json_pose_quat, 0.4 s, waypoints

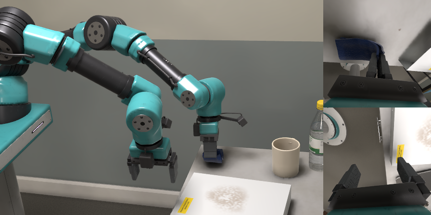R 727 -253 887, 0 14 -99, 100 4 1, 94. L 812 16 801, 5 -24 -97, 17 -96 24, 7. Camera 1155 -1371 1643, -30 85 -43, 95 29 -8
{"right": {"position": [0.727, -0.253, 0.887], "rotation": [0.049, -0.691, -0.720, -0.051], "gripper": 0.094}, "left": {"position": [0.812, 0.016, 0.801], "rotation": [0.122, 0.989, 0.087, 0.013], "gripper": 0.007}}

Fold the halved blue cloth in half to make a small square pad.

{"right": {"position": [0.727, -0.252, 0.887], "rotation": [0.048, -0.691, -0.719, -0.051]}, "left": {"position": [0.809, 0.038, 0.813], "rotation": [0.254, 0.963, 0.082, 0.020], "gripper": 0.005}}
